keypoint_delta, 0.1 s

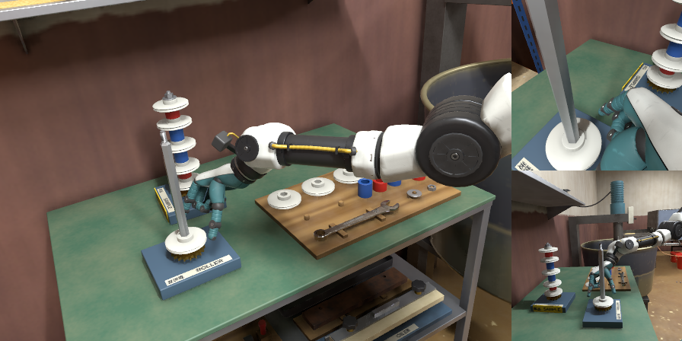R -162 459 695, -43 82 -38, -66 0 75, 61, tips 15 -5 124, 15 99 126, 6 44 74, -10 41 66, -21 39 59. Base. Camera 544, -5 46 89, 99 10 0

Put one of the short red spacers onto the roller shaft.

R540483523481499513507499494t500512500i500491500m500500500r500500500l500500500 B500500500
